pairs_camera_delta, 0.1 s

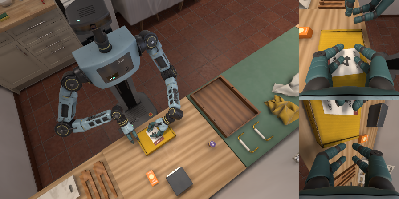R -94 253 960, 43 80 42, 34 28 -90, 14, tips 19 -15 131, 19 15 131, -19 15 131, -19 -15 131. L 15 218 997, -62 61 49, -48 -79 38, 23, tips 18 20 132, 19 -20 131, -19 -20 131, -19 20 131. Base. Camera 1104, -8 -41 -91

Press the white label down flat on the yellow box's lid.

R: position x=+0 y=+0 z=+0 rotation rx=+0.0 ry=+0.0 rz=+0.2 grip=+1 thumb thumb_x=+0 thumb_y=+0 thumb_z=+0 index index_x=+0 index_y=+0 index_z=+0 middle middle_x=+0 middle_y=+0 middle_z=+0 ring ring_x=+0 ring_y=+0 ring_z=+1 | L: position x=+2 y=+3 z=+8 rotation rx=+0.5 ry=-0.3 rz=+0.0 grip=-1 thumb thumb_x=+0 thumb_y=+0 thumb_z=+0 index index_x=+0 index_y=+1 index_z=+0 middle middle_x=+0 middle_y=+1 middle_z=+0 ring ring_x=+0 ring_y=-1 ring_z=+1 | base forward=+0 left=+0 turn_left=+0.0
